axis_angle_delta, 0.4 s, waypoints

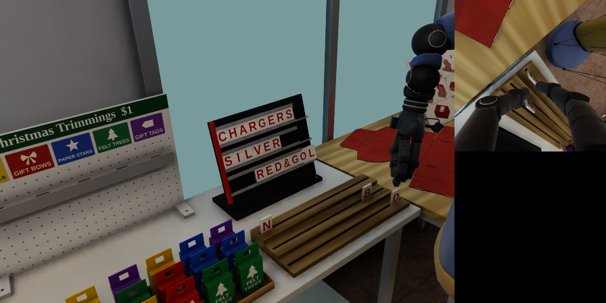R 442 -432 92, 3 24 -97, -62 76 17, 30, tips 0 -12 176, 15 19 178, -15 62 178. Camera 78 490 627, 69 -58 -43, -67 -74 -9

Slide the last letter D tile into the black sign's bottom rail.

position: -0.7 -0.1 -5.1; rotation: -0.76 -0.56 0.34 1.2; thumb: 0.0 0.0 0.0; index: 0.0 0.0 0.0; middle: 0.0 0.0 0.0
